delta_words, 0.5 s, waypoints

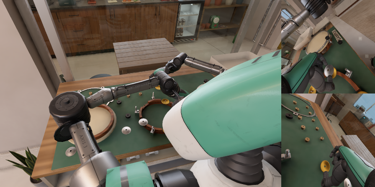R 101 540 725, 0 100 -2, -79 1 62, 32, tips 16 15 108, 16 79 108, 6 44 74, -10 41 66, -21 39 59. L 185 514 484, 0 100 0, -93 0 -36, 22, tips 17 -21 107, 17 -72 108, 6 -45 65, -10 -43 58, -22 -41 53. Base. Camera 569, -1 64 77, 100 1 0

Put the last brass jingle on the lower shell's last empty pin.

R up 1 tipaway 0 open 1t500500500i500499500m500500500r500500500l500500500 L left 1 down 11 cw 1 close 15t501495498i501505499m500500500r500500499l501500500 B500500500
